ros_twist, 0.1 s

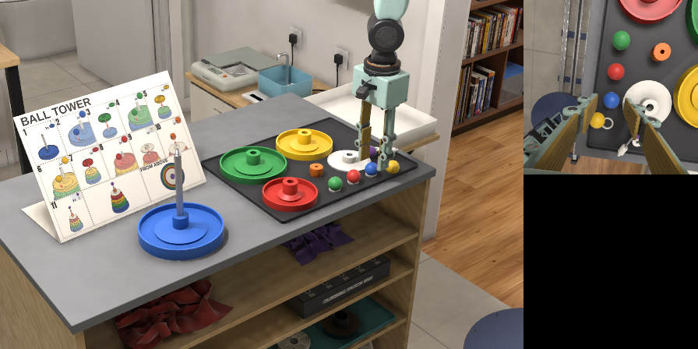R 572 -3 922, 0 0 -100, 68 -73 0, 56. Base. Camera 732 1785 1888, 6 -86 -50, -100 -8 1

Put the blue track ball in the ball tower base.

twist: {linear: {x: 0.003, y: 0.000, z: -0.064}, angular: {x: 0.00, y: 0.00, z: 0.00}}
gripper: {position: 0.056}
cmd_vel: {linear: {x: 0.000, y: 0.000}, angular: {z: 0.00}}
